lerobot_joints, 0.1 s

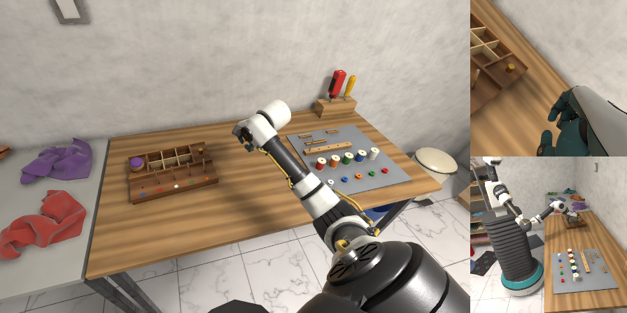R joints 19 39 99 32 -76 13, 525 -448 921, 4 -2 -100, 99 -13 4, 6, tips 18 32 106, 18 62 108, 6 44 74, -10 40 66, -21 39 60. Torso joints 348. Base. Head -37 43. Camera 75 -55 1452, 56 -44 -70, -60 -80 2
{"j1.pos": 18.9, "j2.pos": 39.5, "j3.pos": 99.2, "j4.pos": 31.6, "j5.pos": -75.6, "j6.pos": 12.9, "grip.pos": 6, "thumb_x.pos": 17.6, "thumb_y.pos": 31.8, "thumb_z.pos": 106.2, "index_x.pos": 18.0, "index_y.pos": 62.2, "index_z.pos": 107.5, "middle_x.pos": 6.5, "middle_y.pos": 43.7, "middle_z.pos": 74.3, "ring_x.pos": -10.1, "ring_y.pos": 40.4, "ring_z.pos": 65.6, "little_x.pos": -21.5, "little_y.pos": 39.2, "little_z.pos": 59.6, "t1.pos": 348.0, "forward.pos": 0.0, "left.pos": 0.0, "turn_left.pos": 0.0, "pan.pos": -36.8, "tilt.pos": 42.6}

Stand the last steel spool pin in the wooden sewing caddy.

{"j1.pos": 14.7, "j2.pos": 47.8, "j3.pos": 96.7, "j4.pos": 36.3, "j5.pos": -70.2, "j6.pos": 18.5, "grip.pos": 7, "thumb_x.pos": 17.6, "thumb_y.pos": 31.4, "thumb_z.pos": 106.1, "index_x.pos": 17.8, "index_y.pos": 62.1, "index_z.pos": 107.3, "middle_x.pos": 5.7, "middle_y.pos": 43.4, "middle_z.pos": 73.8, "ring_x.pos": -10.2, "ring_y.pos": 41.1, "ring_z.pos": 65.1, "little_x.pos": -21.3, "little_y.pos": 39.4, "little_z.pos": 59.0, "t1.pos": 348.0, "forward.pos": 0.0, "left.pos": -0.1, "turn_left.pos": 0.0, "pan.pos": -36.7, "tilt.pos": 42.6}
